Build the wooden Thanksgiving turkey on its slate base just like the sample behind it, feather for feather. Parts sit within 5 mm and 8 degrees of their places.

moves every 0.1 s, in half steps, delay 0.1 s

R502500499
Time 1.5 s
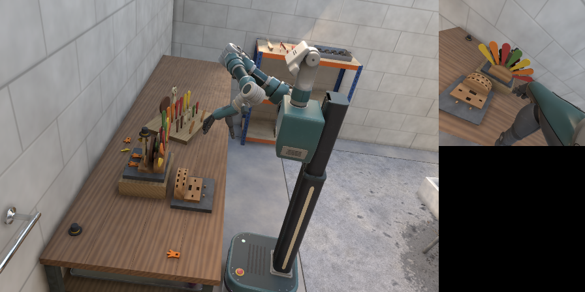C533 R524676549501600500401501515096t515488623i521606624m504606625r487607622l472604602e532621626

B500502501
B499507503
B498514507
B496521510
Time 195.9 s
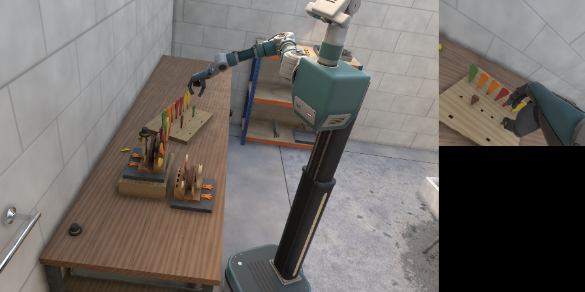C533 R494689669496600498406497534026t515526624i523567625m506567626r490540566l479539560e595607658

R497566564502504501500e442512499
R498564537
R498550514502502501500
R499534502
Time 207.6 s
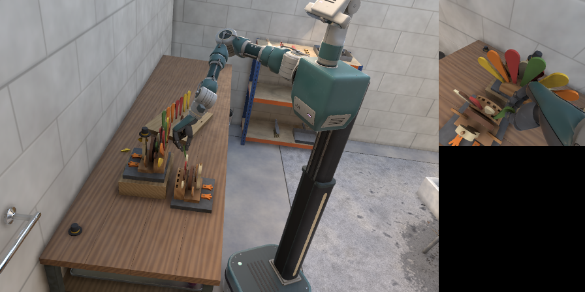C533 R489693541519593470402519495001t516539624i523554626m506554625r490543556l478542551e525606629

R503506495
R503504497
R497502495
R493502496501500502500
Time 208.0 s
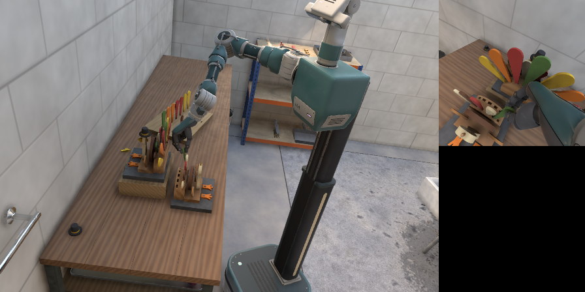C533 R489694540519593470402519495001t516539625i523554626m507554625r490543556l478542551e524607627

R500498494502504509500
R512496493500508516500
R521496497493512519500
R524500504487514519500
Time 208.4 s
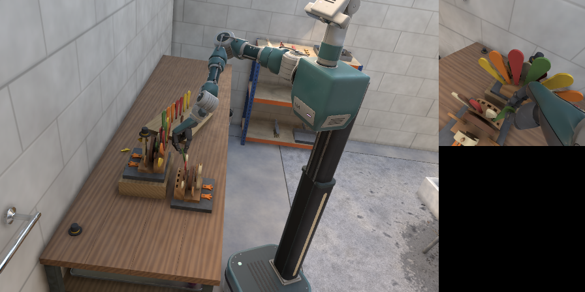C533 R489694539510594468401510500001t516539625i523554626m507554625r490543556l478542551e524609628

R524506513481514518500
R523510514481512518500
R523512514483510518500
R522510512486508515500
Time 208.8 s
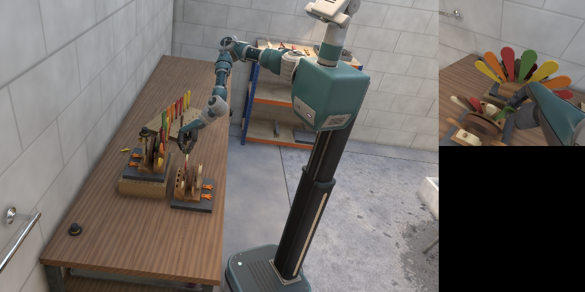C533 R492696542497591458400500507001t516539625i523554626m507554625r490543556l478542551e529614632

R515508506491504510500
hold
R502500499
hold
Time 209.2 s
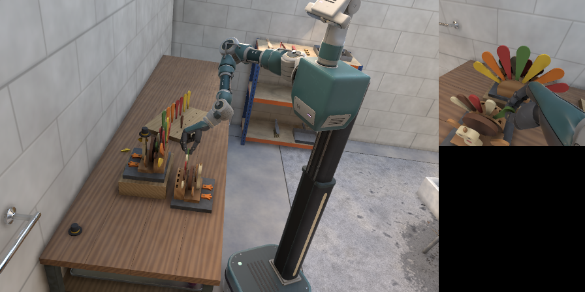C533 R494697543490588453401494510001t516539625i523554626m507554625r490543556l478542551e532617634

hold
hold
R502508492e491498494
R501516488
R502518486
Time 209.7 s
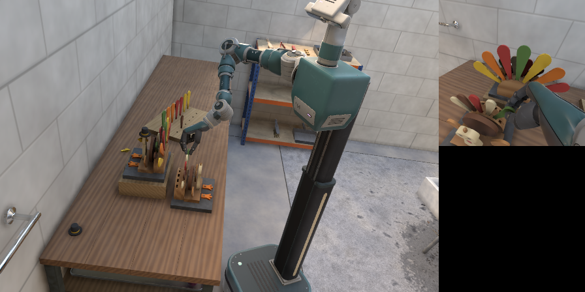C533 R494698542490588453401494510001t516539625i523554626m507554625r490543556l478542551e531617634

R503516490t501513495i499492497m499494497
Rt500505499i500497499m500498499
R503502497t500499500i500501500m500501500
Rt500499500i499502500m500501500
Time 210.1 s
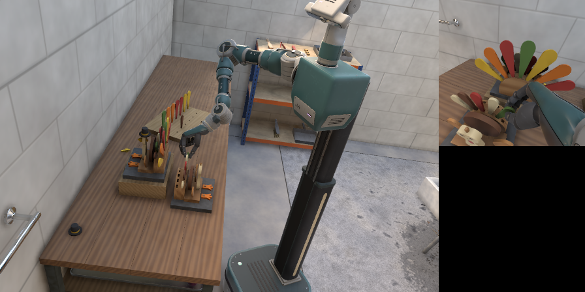C533 R494700541490588453401494510002t515538625i524555626m507555626r490543556l478542551e529618631

Rt500499500i500502500m500502500
Rt500498500i500503500m500502500
Rt500495500i500505500m500505500r500499501l500499501
Rt500492500i500508500m500508500r500499502
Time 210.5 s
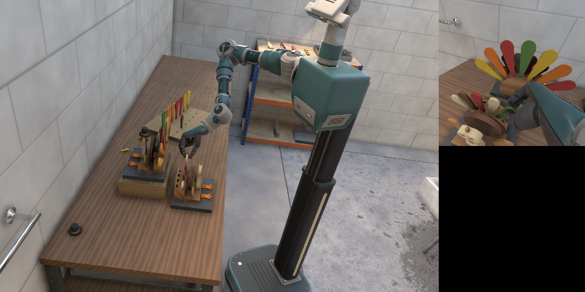C533 R494701541490588453401494510007t515536625i524558626m507558626r490543556l478542551e529618631

Rr500498506l501498505
Rr500499504l501499503
Rr500499506l501499506
Rr500499505
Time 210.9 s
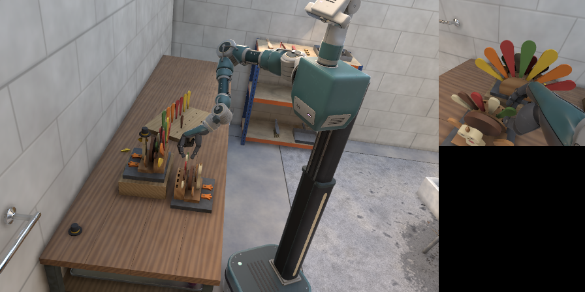C533 R494701541490588453401494510021t515528625i524565626m507565626r490541561l478540555e529618631

Rl500499504
hold
Rr500500501
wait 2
R506478510t500498500i500502500m499502500
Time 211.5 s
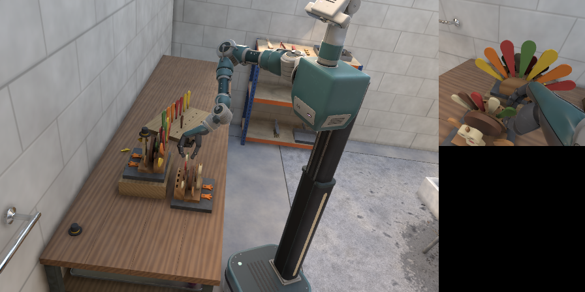C533 R494701541490588453401494510022t515528625i524565626m507565626r490540566l478539559e529618631

R506458524
R504446553502502501500
R501450579506504500500
R496462600509506498500
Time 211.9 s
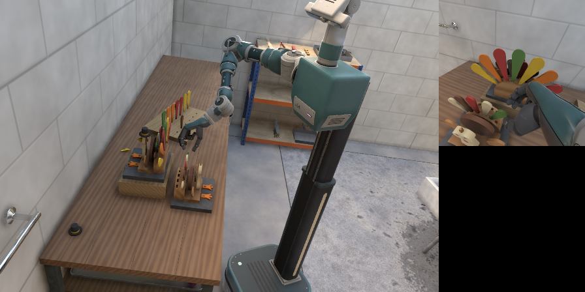C533 R494693548490588454401494511026t515526625i524567626m506567626r490540566l478539560e535614637

R492476608511508497500
R489488611513508497500
R487492610515510498500
R486496612517510498500
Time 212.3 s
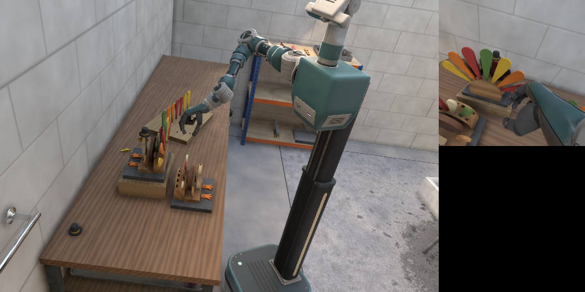C533 R492689570489592462401495515026t515526625i524567626m506567626r490540566l478539560e552608649

R487500610518510496500
R486502612518512496500e559492518
R487504610520512495500e550494514
R485506610520512495500e542494513
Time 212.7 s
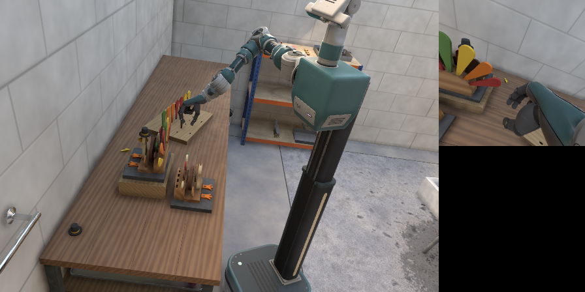C533 R489689593489596474403495522026t515526625i524567626m506567626r490540566l478539560e566605655

R483508609518512495500e529494508
R485514610518512495500
R485516610518512495500
R485518610516510496500
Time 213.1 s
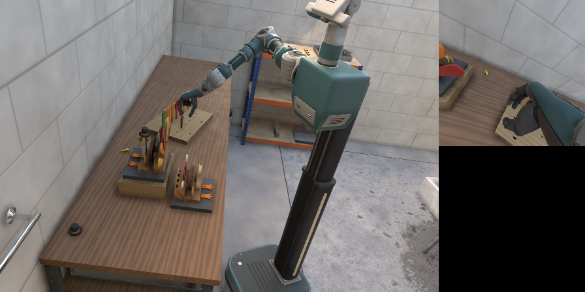C533 R485691616492599487404496529026t515526625i524567626m506567626r490540566l478539560e572604656

R483520609516510496500
R483526607514508495500
R483534601512508495500
R488544584509506496500
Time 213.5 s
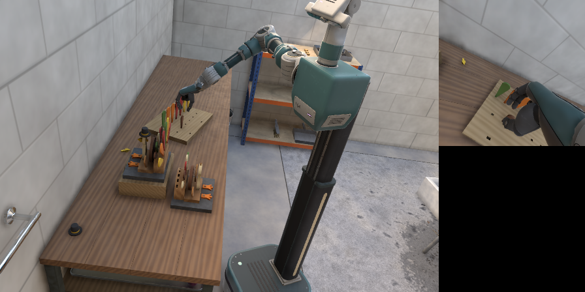C533 R481696639495600496406496535026t515526625i524567626m506567626r490540566l478539560e573603656

R491546558507504498500
R496542530
R500530508
R502516499
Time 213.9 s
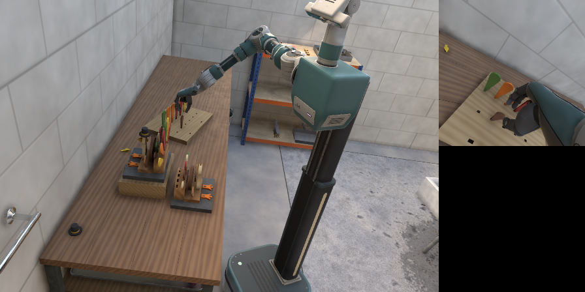C533 R479705650496600500407497537026t515526625i524567626m506567626r490540566l478539560e567604655

hold
hold
hold
hold
R502524499502502501500
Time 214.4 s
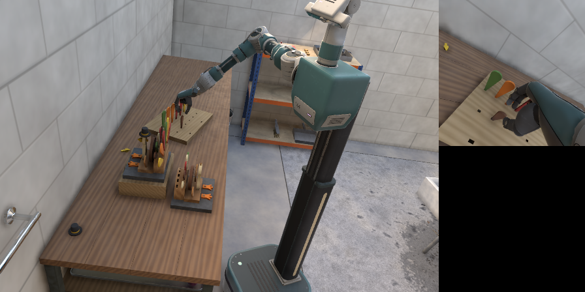C533 R479707649496600500407496537026t515526625i524567626m506567626r490540566l478539560e565605655

R500548500t500503500i500498500m500499500
R500554500m500498500
R500540500
R502520499
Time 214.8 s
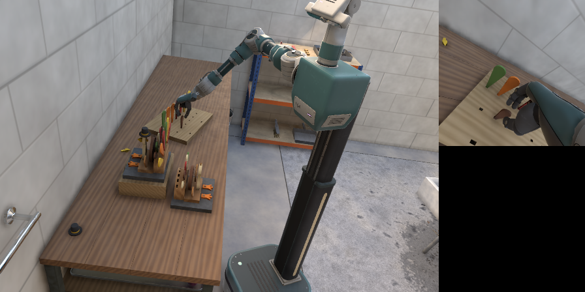C533 R479715650496600501408496538022t515529625i524565626m506566626r490540566l478539560e559608652

hold
hold
Rt500504500i500496500m500496500
Rt500507500i500494500m500494500
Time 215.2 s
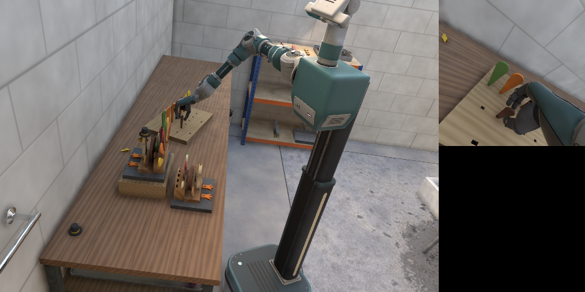C533 R479717650496600501408496538021t515529625i524565626m506565626r490540566l478539560e558608652

Ri500494500m500494500
Rt500507499i500493499m500494499
Rt500506499i500493499m500494499
Rt500505500i500494500m500495500
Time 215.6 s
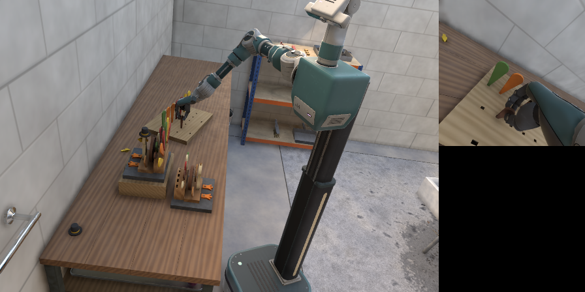C533 R479717650496600501408496538005t515537625i524557625m506557625r490540566l478539560e558608652

Rt500501500i499500500m501500500
Rt501508496i499498498m500498498r500500499l501500499
R502500499t502516493i498495497m500495496r500500497l501500497
Rt502519493i498492497m499492496
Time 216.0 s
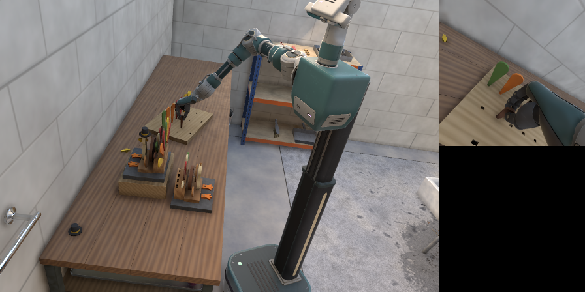C533 R479717650496600501408496538003t515538625i524556625m506556625r490540566l479539559e558608652

Rt502516494i498491497r500500497l501500497
Rr500500497l501501497
hold
Rr500500497l500500498
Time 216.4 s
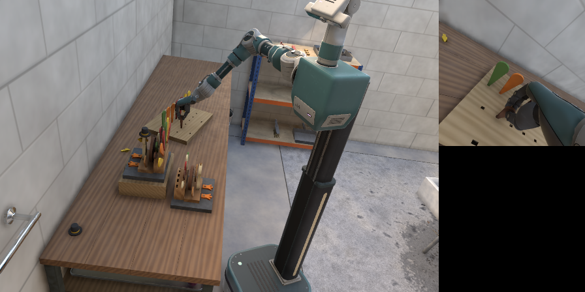C533 R479717650496600501408496538001t515540624i524556625m506556625r490540562l479539555e558608652

Rl500500498
Rr500501497l500500498
R502486499
R501464498
R501436496r499501499l500501499
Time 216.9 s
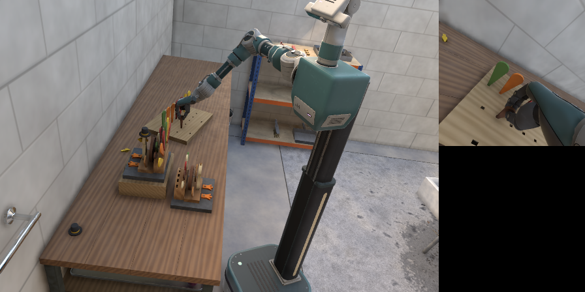C533 R479716650496600501408496538001t515540624i524556625m506556625r490541558l479540552e558608652

R502412492498498501500
R504404476491494502500
R506410448483488502500r500501499l500501499
R508428423475484501500
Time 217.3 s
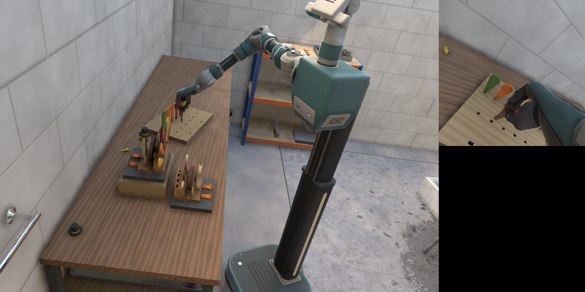C533 R479701648495600499407496537001t515540624i524556625m506556625r490542557l479541552e569603655

R509442413470480502500
R509456411466480501500e518490503
R509466411467478499500e506494500
R509476413467478499500e496496499
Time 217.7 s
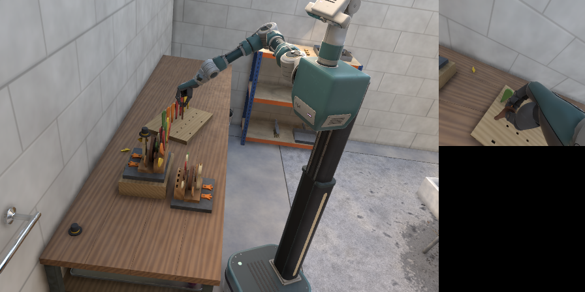C533 R480689631496598479403501525001t515540624i524556625m506556625r490542556l478541551e575600657

R509484413468478497500e490504499
R507486411466480495500
R509490405467480493500
R511496399467478493500
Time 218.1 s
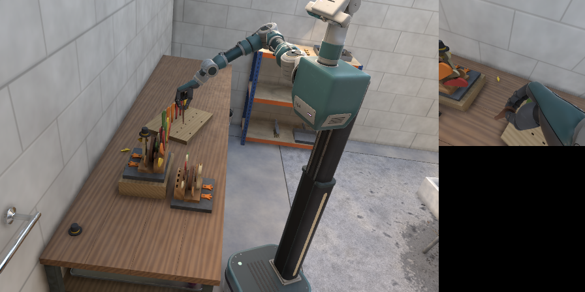C533 R482684614502591458401507509001t515540624i524556625m506556625r490542556l478541551e574600657

R510498393469478494500
R511504389473482493500
R514510388479486494500
R515516390486492496500
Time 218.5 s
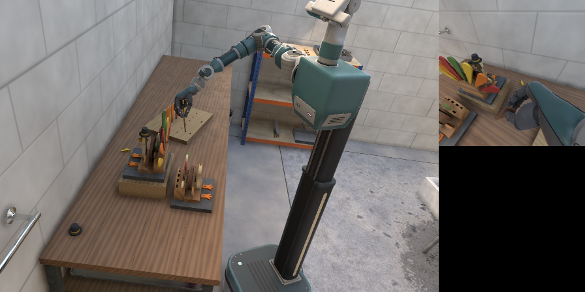C533 R484684593514579441401512493001t515540624i524556625m506556625r490542556l478541551e567604655

R516520396
R515522405
R514524417
R513524427
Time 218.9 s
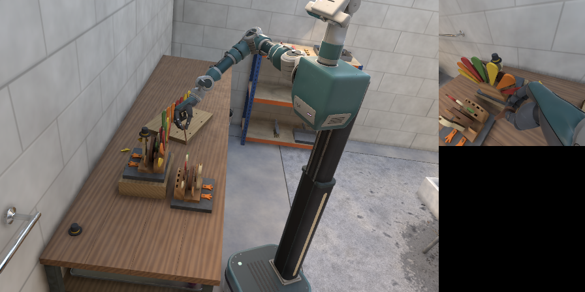C533 R487688570517576437402513488001t515540624i524556625m506556625r490542556l478541551e554607650

R514526433t501515494r500501499
R515532436498500499500
R516538440
R514534456
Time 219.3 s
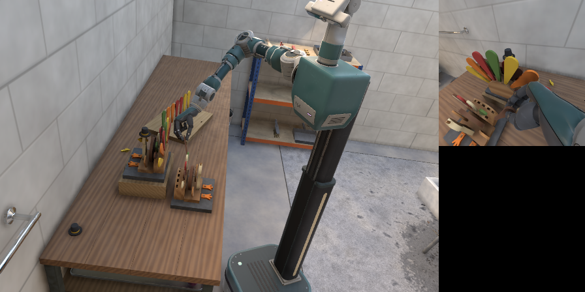C533 R488693559517576437402513489001t515540624i524555625m506556625r490543556l478541551e548611647

R512526472
R508512488
hold
hold
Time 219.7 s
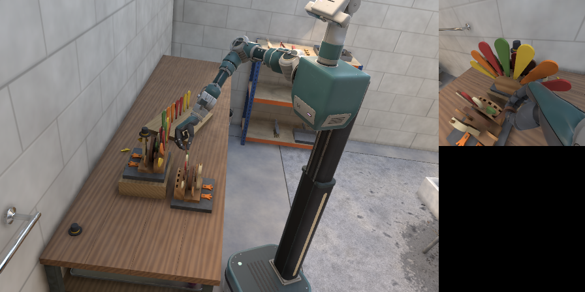C533 R490699553517575437402513489001t515540624i524555625m506556625r490543556l478541551e544616644

hold
hold
R500506492499502502500
R497510487
R500512485499502502500
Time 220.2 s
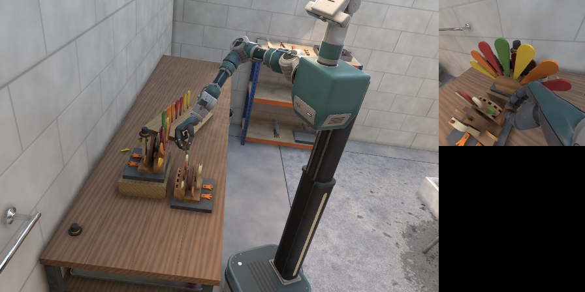C533 R490699553517575437401513489001t515540624i524555625m506556625r490543556l478541551e544617644

R501506488
R502504492
R502502494
R497502495
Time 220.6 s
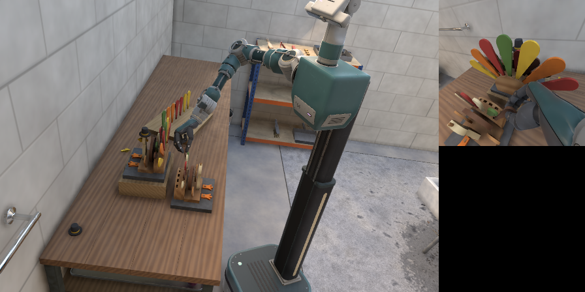C533 R489701550515575436401512490001t515540624i524555625m506556625r490543556l478541551e543619643

R495500495
R502498494500506506500
R510494494499514512500
R521498499494518513500
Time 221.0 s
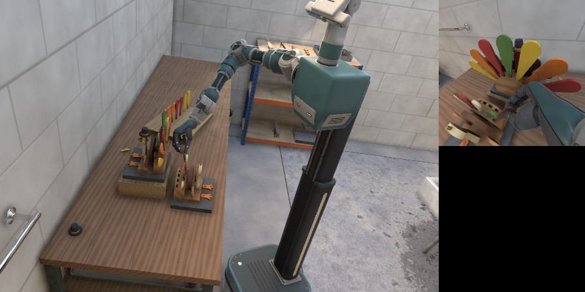C533 R488701549514576436401511491001t515540624i524555625m506556625r490543556l478541551e543620642

R522500504486518513500
R523510506482518514500
R523516508478518513500
R523516506480516511500
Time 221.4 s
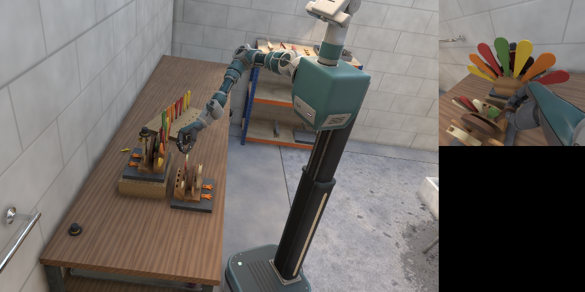C533 R491702550499571430400501503001t515540624i524555625m506556625r490543556l478541551e550626645

R521514508485512510500
R514508504492508508500
hold
hold
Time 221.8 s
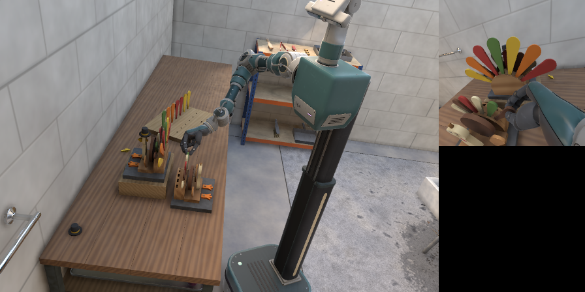C533 R494704552487563423401495513001t515540624i524555625m506556625r490543556l478541551e557632646

hold
hold
R503506490e509518498
R500510484e510528494
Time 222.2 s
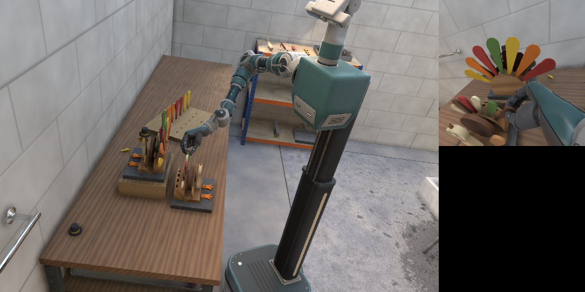C533 R494704552487563423401495513001t515540624i524555625m506556625r490543556l478541551e556632646

R501514480e508532492
R500508484t501511496i499493497m500494497e506522493
R503506490t500504499i500498499m500498499
Rt500499500i500501500m500501500
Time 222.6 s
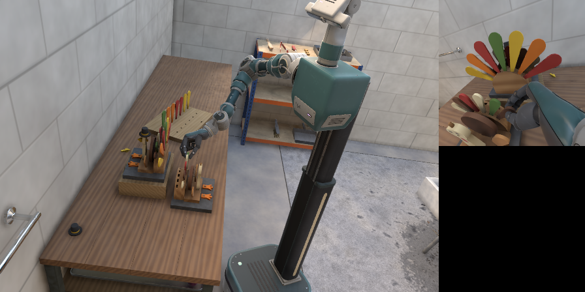C533 R494707549487563423401495513001t515539624i524555625m506556625r490543556l478541551e558638645

R503500497t500499500i500502500m500502500
Rt500498500i500502500m500502500
Rt500498500i500502500m500502500
Rt500494500i500506500m500505500r500499501l500499501
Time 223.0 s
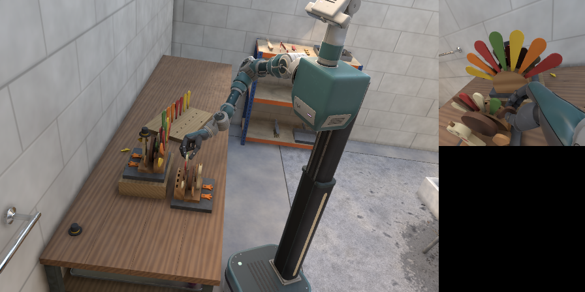C533 R494707548487563423401495513006t515537624i524558625m506558625r490543556l478541551e558639645

Rt500492500i500507500m500506500r500499502
Rm500505500r500499505l500499504
Rr500499504l501499504
Rr500499507l501499506
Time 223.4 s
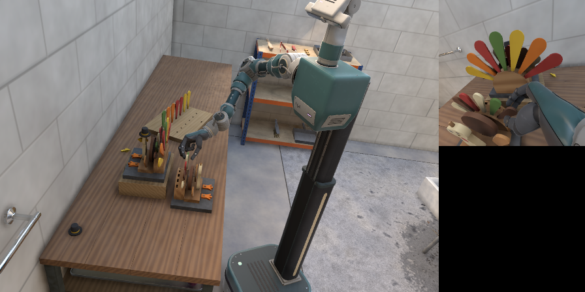C533 R494707548487563423401495513020t514529624i524565625m506564625r490542559l478540553e558639645

Rm500501500r500499505
Rr500499504l500500504
Rr500500502
Rr500500501l500500501
hold
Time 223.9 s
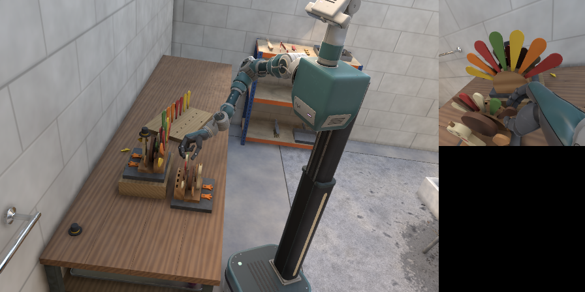C533 R494707548487563423401495513021t515529624i524565625m506565625r490540566l478539559e558639645

R504492509
R506478524e514472518
R508452531e517450527
R508426523e511434528
R504410507e500426523
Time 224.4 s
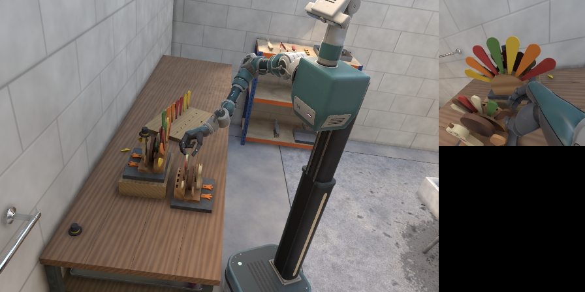C533 R494703553487563423401495513021t514529624i524565625m506566625r490540566l478539559e560633648

R501414496e493430517
R500432492
R500452494
R501472496
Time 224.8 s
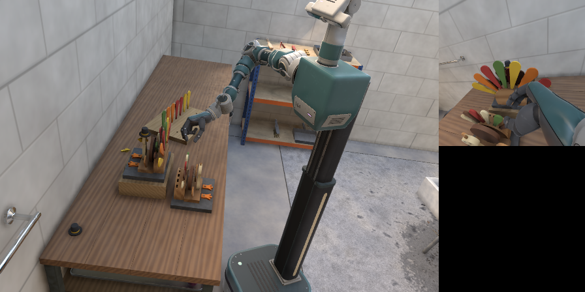C533 R495687554487563423401495513021t515529624i524565625m506566625r490540566l478539559e559620651

R501486496
hold
hold
hold
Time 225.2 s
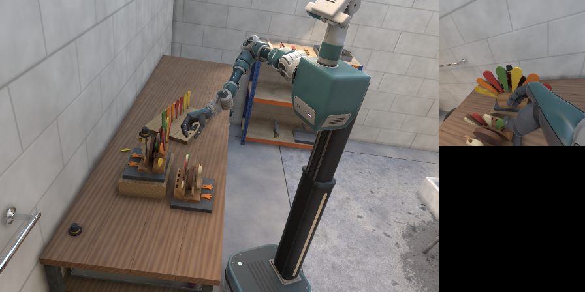C533 R495683553487563423401495513021t515529624i524565625m506566625r490540566l478539559e558616651

hold
hold
R501500496
hold
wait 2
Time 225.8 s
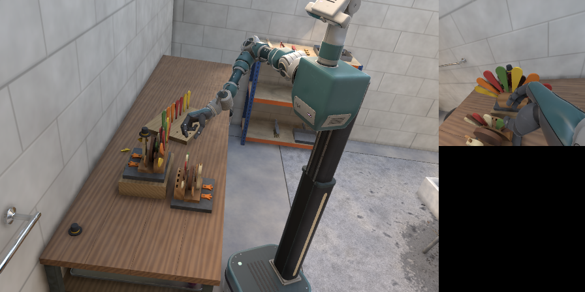C533 R495683553487563423401495513021t515529624i524565625m506566625r490540566l478539559e558616651

B502504500
B507515501
B514529502
B519538503
B519538503
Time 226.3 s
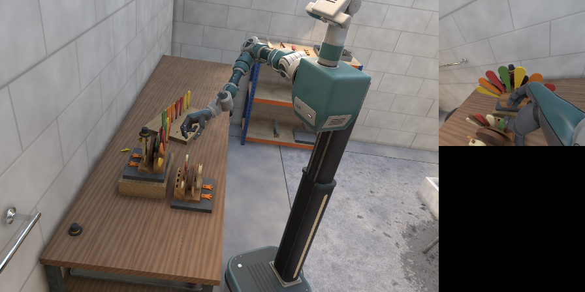C533 R495683549487562423401495512021t515529624i524565625m506566625r490540566l478539559e557616645

B514527502
hold
hold
hold
